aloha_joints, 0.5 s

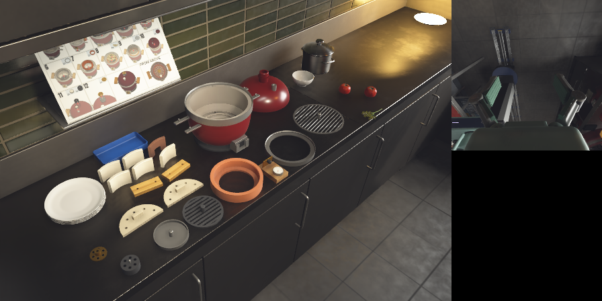R joints 35 108 132 132 1 -106 -35, 621 -395 303, 3 0 -100, 0 -100 0, 96. Torso joints 715. Base. Camera 461 953 1028, 56 -50 -65, -67 -75 0
[0.610, 1.887, 0.132, 0.132, 0.017, -1.858, -0.606, 1.00, 0.715, 0.000, 0.000, 0.000]

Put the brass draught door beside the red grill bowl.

[0.458, 1.856, 0.079, 0.079, 0.075, -1.698, -0.442, 1.00, 0.715, 0.000, 0.000, 0.000]
